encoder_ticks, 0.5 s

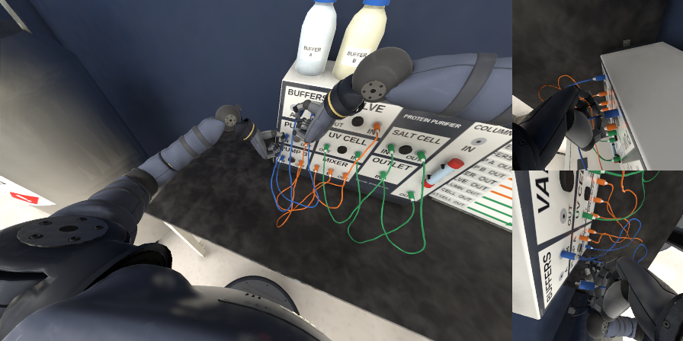R joints 112 25 -100 105 -84 53 18, 528 73 344, 44 84 -32, -10 -31 -95, 0, tips 17 37 106, 21 52 108, 6 45 63, -10 42 56, -22 42 51. L joints 40 39 -36 103 81 -68 158, 576 86 208, 44 -90 -6, 13 0 99, 0, tips 18 -35 106, 20 -56 107, 7 -44 67, -10 -42 59, -22 -41 53. Torso joints 733. Base. Head 21 52. Camera 121 25 618, 58 22 -78, 36 -93 0
3323,2336,915,3248,1097,2647,2252,0,17,37,106,21,52,108,6,45,63,-10,42,56,-22,42,51,2503,2494,1643,3217,2965,1277,3846,0,18,-35,106,20,-56,107,7,-44,67,-10,-42,59,-22,-41,53,733,0,0,2048,2286,2634

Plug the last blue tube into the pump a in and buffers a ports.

3306,2193,869,3093,1083,2723,2196,0,18,43,103,21,44,104,6,45,63,-11,42,56,-21,42,51,2514,2594,1681,3269,3038,1202,3726,22,17,-21,107,17,-72,108,6,-44,75,-10,-41,64,-20,-39,59,733,0,0,2048,2286,2634
